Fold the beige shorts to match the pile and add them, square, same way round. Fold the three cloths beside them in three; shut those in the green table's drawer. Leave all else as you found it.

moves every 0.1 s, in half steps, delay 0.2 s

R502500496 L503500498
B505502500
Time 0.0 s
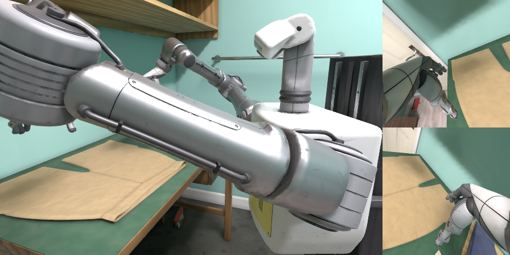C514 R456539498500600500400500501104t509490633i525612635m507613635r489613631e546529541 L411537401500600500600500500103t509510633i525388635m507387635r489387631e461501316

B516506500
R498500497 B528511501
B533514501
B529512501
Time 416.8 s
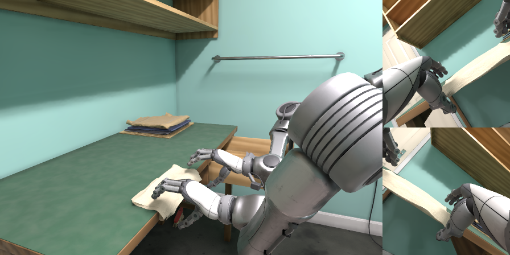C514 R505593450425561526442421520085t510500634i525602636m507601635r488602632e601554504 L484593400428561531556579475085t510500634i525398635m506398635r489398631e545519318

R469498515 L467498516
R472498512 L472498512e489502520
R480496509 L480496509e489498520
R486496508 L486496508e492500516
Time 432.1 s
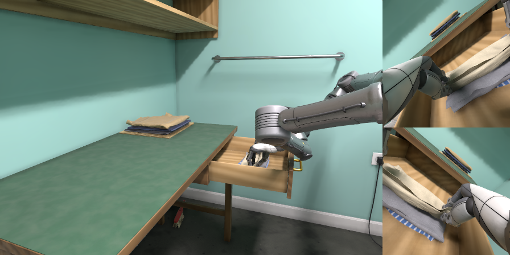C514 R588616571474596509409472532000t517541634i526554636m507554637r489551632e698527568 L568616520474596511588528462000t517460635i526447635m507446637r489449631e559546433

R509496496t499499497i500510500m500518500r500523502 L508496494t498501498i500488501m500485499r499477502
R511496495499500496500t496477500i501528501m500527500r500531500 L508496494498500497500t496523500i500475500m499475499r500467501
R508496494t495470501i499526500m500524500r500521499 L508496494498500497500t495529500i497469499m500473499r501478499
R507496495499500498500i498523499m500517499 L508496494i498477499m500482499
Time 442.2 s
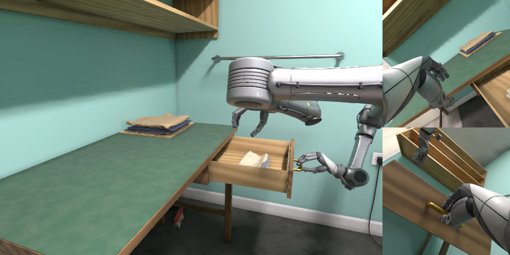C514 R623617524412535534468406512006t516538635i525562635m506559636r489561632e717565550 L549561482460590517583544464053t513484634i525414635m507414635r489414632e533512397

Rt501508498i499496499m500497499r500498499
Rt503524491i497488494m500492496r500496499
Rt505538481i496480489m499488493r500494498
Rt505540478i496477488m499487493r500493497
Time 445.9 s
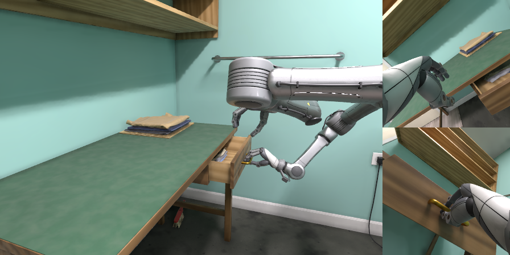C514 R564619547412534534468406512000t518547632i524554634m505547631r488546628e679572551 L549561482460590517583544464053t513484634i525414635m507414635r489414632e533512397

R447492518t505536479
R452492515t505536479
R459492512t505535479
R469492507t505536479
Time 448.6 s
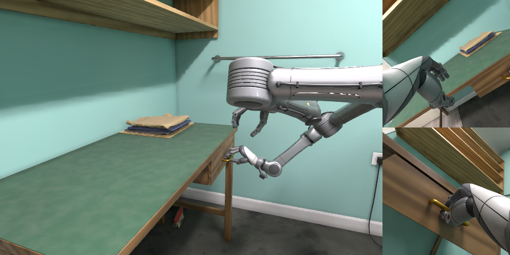C514 R542619556412534534468406512000t518547632i525556633m506552631r488554630e661573547 L548561482460590517583544464053t513484634i525414635m507414635r489414632e533512397

Rt499493500i500519502m501514502r500508500
Ri500517502m501512502
Ri500516501m500511502
Ri500515501
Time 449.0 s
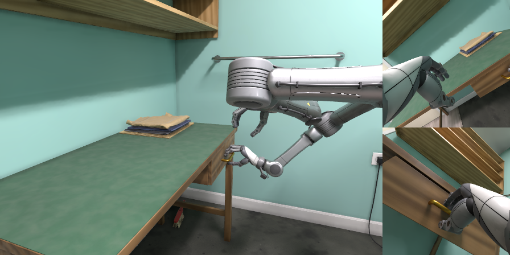C514 R544619555412534534468406512033t514523634i525571634m507573634r488574631e662573548 L549561482460590517583544464053t513484634i525414635m507414635r489414632e533512397

Rm500508502
Ri501513502
Rm500507502
Ri502513503m500507503
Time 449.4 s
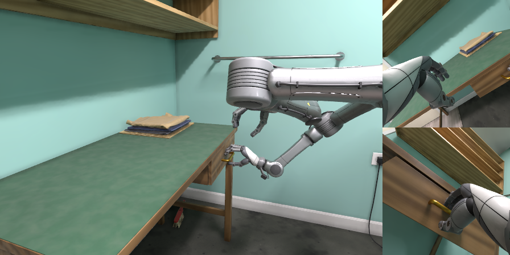C514 R544619555412534534468406512038t514523634i524577634m507578634r488578631e662573548 L549561482460590517583544464053t513484634i525414635m507414635r489414632e533512397

hold
Rm500506503
hold
R493492500m500505502
R503490498i502513501
R516486491m500505502
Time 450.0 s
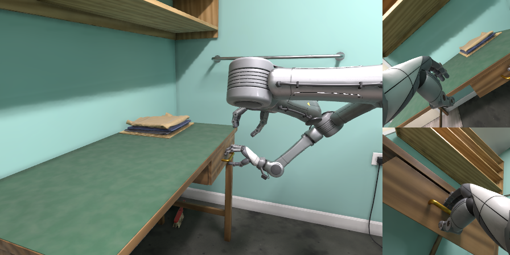C514 R544619555412534534468406512038t514523634i524577635m507579636r488578631e662573548 L549561482460590517583544464053t513484634i525414635m507414635r489414632e533512397

R536482485i502510501m500503501
R553478478i500499500m500497499
R559472476499500498500i499490499m500495498
R556468475499500496500i499489499m500495498
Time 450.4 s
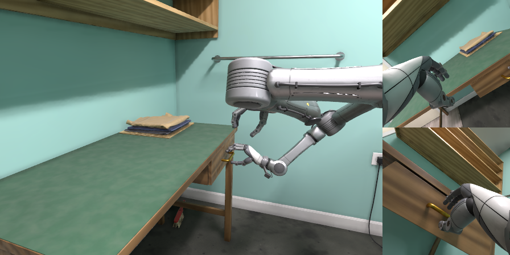C514 R549617553412534534468406512047t514523634i526590637m506583637r488578631e666572549 L548561482460590517583543464053t513484634i525414635m507414635r489414632e533512397

R551462479496500491500e548466527
R548458481495500486500
R546452485494500485500
R544448489493500483500
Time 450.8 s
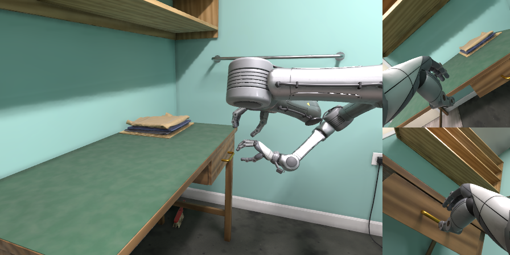C514 R560610549415540534463408514039t514523634i525578636m506578635r488578631e678568554 L549561482460590517583544464053t513484634i525414635m507414635r489414632e533512397

R540444491493498483500
R539442492493498483500
R537442496493500483500
R534442500493500480500e532430521
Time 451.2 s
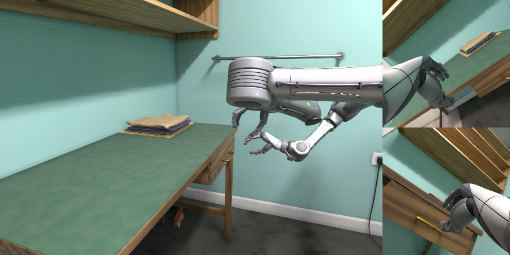C514 R569600547420552531452414519039t514523634i525578636m506578635r488578631e689557560 L549561482460590517583544464053t513484634i525414635m507414635r489414632e533512397

R530446501493500483500
R526450502495500486500
R518460502496500491500
R512468504497500492500
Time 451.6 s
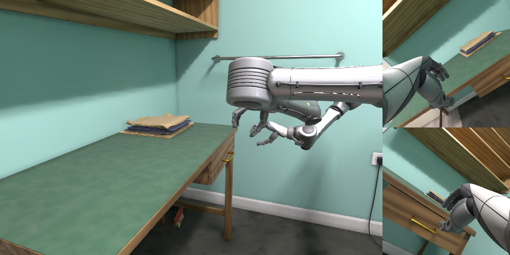C514 R576590547428563528441422523038t514523634i525578636m506578635r488578631e697543565 L549561482460590517583544464053t513484634i525414635m507414635r489414632e533512397

R506482501
hold
hold
hold
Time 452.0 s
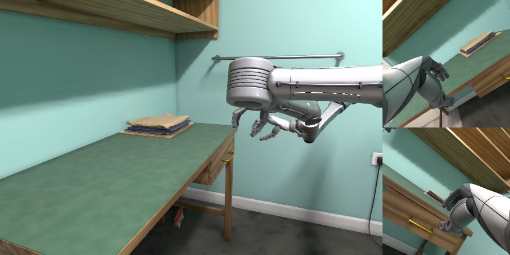C514 R579585548431567527438426524038t514523634i525578636m506578635r488578631e700536566 L549561482460590517583544464053t513484634i525414635m507414635r489414632e533512397

hold
hold
hold
hold
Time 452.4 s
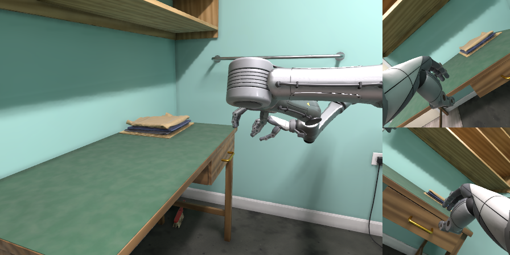C514 R579585548431567527438426524038t514523634i525578636m506578635r488578631e700537566 L549561482460590517583544464053t513484634i525414635m507414635r489414632e533512397

hold
hold
hold
hold
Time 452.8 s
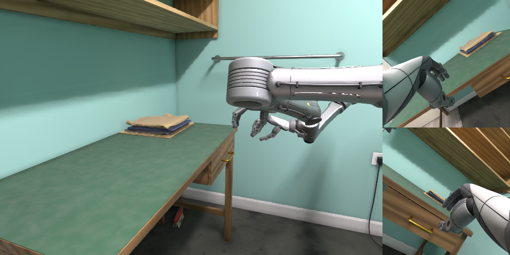C514 R579585548431567527438426524038t514523634i525578636m506578635r488578631e700537566 L549561482460590517583544464053t513484634i525414635m507414635r489414632e533512397

done
